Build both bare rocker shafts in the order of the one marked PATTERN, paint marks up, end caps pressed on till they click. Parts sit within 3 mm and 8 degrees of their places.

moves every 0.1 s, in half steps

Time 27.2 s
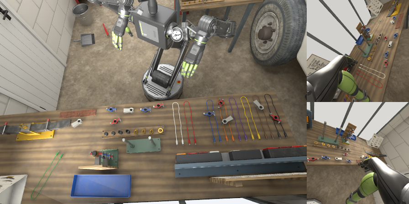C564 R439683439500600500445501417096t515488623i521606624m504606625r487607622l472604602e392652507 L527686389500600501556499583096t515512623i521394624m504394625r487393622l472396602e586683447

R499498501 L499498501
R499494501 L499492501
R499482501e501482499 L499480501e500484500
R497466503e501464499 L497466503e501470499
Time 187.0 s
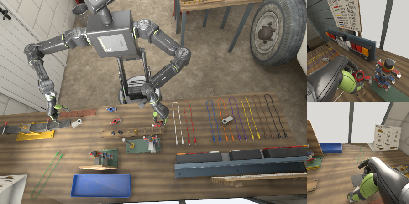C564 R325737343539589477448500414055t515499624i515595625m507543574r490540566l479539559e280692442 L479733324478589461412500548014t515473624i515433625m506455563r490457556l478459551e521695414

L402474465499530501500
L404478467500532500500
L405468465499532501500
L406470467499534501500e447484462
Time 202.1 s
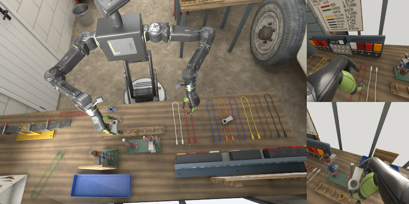C564 R420719316551586503505501400047t515505625i515591626m507545563r490542556l478541551e332689388 L523737346464589472439500579020t515477625i516428626m506457575r490460566l479461560e560694448

R504496431
R502494446
R501496465
R500496483
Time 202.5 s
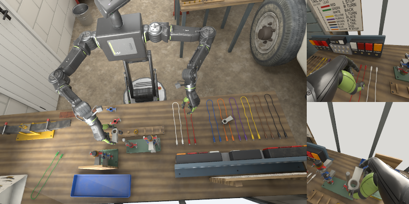C564 R421719305552586503505500400047t515505625i515591626m507545563r490542556l478541551e340689383 L523737346464589472439500579020t515477625i516428626m506457575r490460566l479461560e560693449

R499496496
hold
hold
hold
R525500477
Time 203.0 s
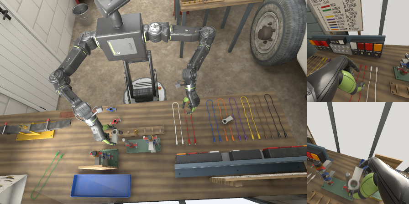C564 R422719304552586502505500400048t515505625i515591626m507545563r490542556l478541551e341689383 L523737346464589472439500579020t515477625i516428626m506457575r490460566l479461560e560693449

R553504454
R553506457
R535506473
R514506489
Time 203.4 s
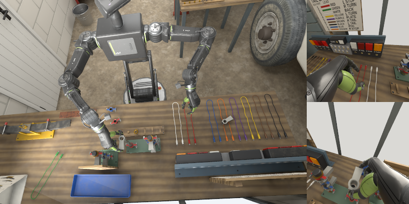C564 R432721296552586503505500400048t515505625i515591626m507545563r490542556l478541551e355690378 L524738346464589473439500579020t515477625i516428626m506457575r490460566l479461560e560693448

R500506500
R494508503
R497510503
R500514503
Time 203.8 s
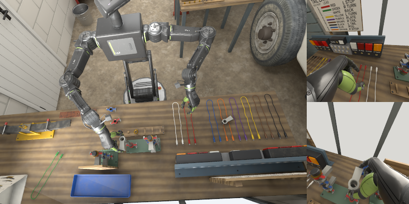C564 R432723296552586502505500400048t515505625i515591626m507545563r490542556l478541551e356691378 L523737346464589472439500579020t515477625i516428626m506457575r490460566l479461560e560693449

R500520503
R499536504
R497554503e503526500
R497574503e504534501
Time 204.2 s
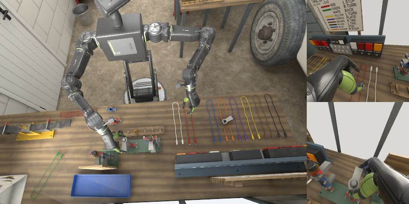C564 R432733296552586502505500400048t515505625i515590626m507545563r490542556l478541551e356695378 L523737346464589472439500579020t515477625i516428626m506457575r490460566l479461560e560694449

R497588503500498500500e509544503
R497592503e511546503
R497594503e516550504
R497590503e520548505
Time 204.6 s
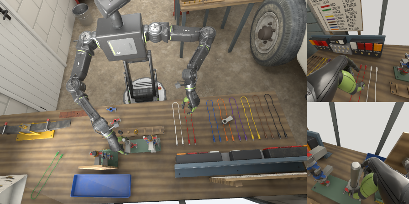C564 R432754296552586503506500400048t515505625i515591626m507545563r490542556l478541551e358705379 L523737346464589472439500579020t515477625i516428626m506457575r490460566l479461560e560694449

R497586503e523544505
R499568504
R499542504t500513500i500487500r500501500
R497518503t500504500i500495500r500501500
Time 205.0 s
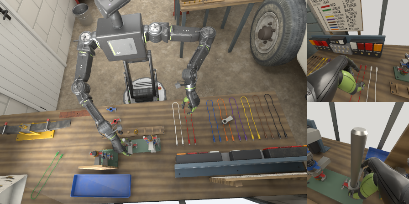C564 R432768296552586503505500400048t515505625i515591626m507545563r490543556l478541551e361713380 L523737346464589472439500579020t515477625i516428626m506457575r490460566l479461560e560694449

R497506503t500499500i500501500r500499500
Rt500497500i500503501r500499500
Rt500497500i500503501
Rt500497500
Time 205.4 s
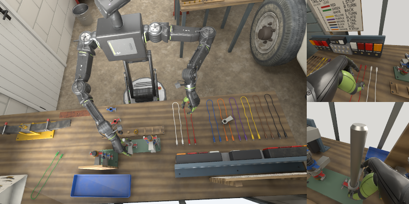C564 R432768296552586503505500400054t515502625i515596627m507545563r490542556l478541551e361714381 L523737346464589472439500579020t515477625i516428626m506457575r490460566l479461560e560694449

hold
Rt500499500
hold
R499498504
R500498506i500498500
Ri501498500
hold
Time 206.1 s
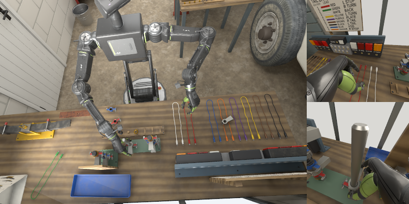C564 R432769296552586503505500400054t515501625i515595627m507545563r490542556l478541551e361714381 L523737346464589472439500579020t515477625i516428626m506457575r490460566l479461560e560694448

hold
Ri500499500
R497490503t500493500i500505499m500499505r500498502l501498502
R493478501i500508499m500498507r500499506l501498505
R480468500i500508498m500499507r500500505l501498505
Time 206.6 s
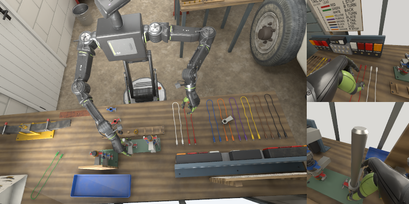C564 R432767296552586503505500400062t515495625i515600626m507543567r490540559l479540553e360713381 L523737346464589472439500579020t515477625i516428626m506457575r490460566l479461560e560694449

R463464500t500498500i500501500m499500506r500500504
R451464516l500500502
R447462540m500501503r500500502l500500502
R443466564t500510500i500490500r500500504l500500503e407476526
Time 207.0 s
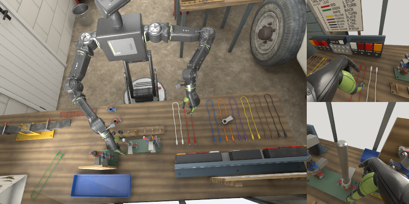C564 R423759299551586502505500400064t515493625i516601625m506543573r490541563l479539557e348709383 L523737346464589472439500579020t515477625i516428626m506457575r490460566l479461560e560694449

R440468578501500501500
R440474584500500503500t500509499i500490499
R441484588t500508499i500491499
R446496592501498501500t500511500i500490500
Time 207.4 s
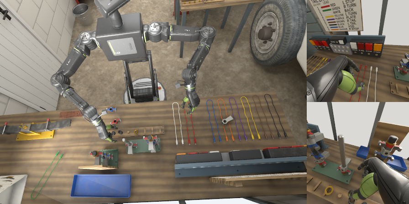C564 R410754317550587501505499400045t515505624i516587625m506544574r490541566l479539559e327705392 L523737346464589472439500579020t515477625i516428626m506457575r490460566l479461560e560693449

R447508597t500504500i500496500e430496557
R451520595501500501500t500510500i500490500m500500498r500500498l500501498e435498560
R456528594503500503500t500503500i500498500m500500501r500499500l501500500
R461536594t500506500i500493500m500499500r500500499
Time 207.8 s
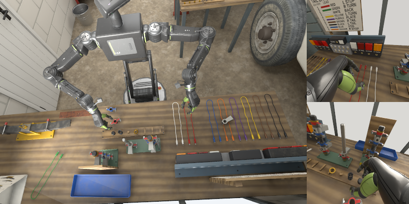C564 R399758337548587502505499400030t515515624i516577625m506544573r490540565l479539558e312705406 L523737346464589472439500579020t515477625i516428626m506457575r490460566l479461560e560694448

R464540594500498503500t500499500i500502500m500500501r500500501l500500501
R464544594
R465544592501500501500
R467540591501500501500
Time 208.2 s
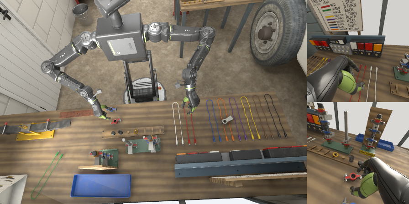C564 R391767357547588502505500400032t515514625i516578625m506544574r490540566l479539559e303708421 L523737346464589472439500579020t515477625i516428626m506457575r490460566l479461560e560694448

R468534584500500503500
R472528571
R478520554
R485510533
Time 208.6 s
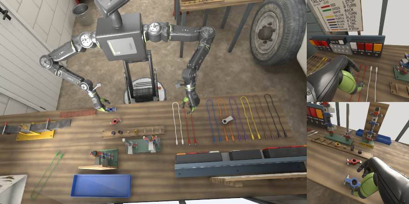C564 R385774373546589501504499400032t515514625i516579625m506544574r490540566l479539559e298707432 L523737346464589472439500579020t515477625i516428626m506457575r490460566l479461560e560694448

R493504513
R499500504
hold
hold
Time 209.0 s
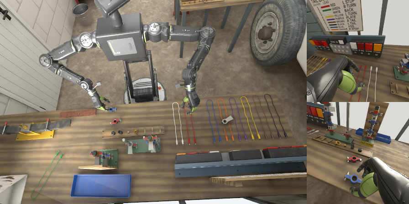C564 R384775374546589502505500400032t515514625i516579625m506544574r490540566l479539559e297706434 L523737346464589472439500579020t515477625i516428626m506457575r490460566l479461560e560694448

hold
hold
R500500500
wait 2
R499498501
hold
R499500499t500505500i500496500
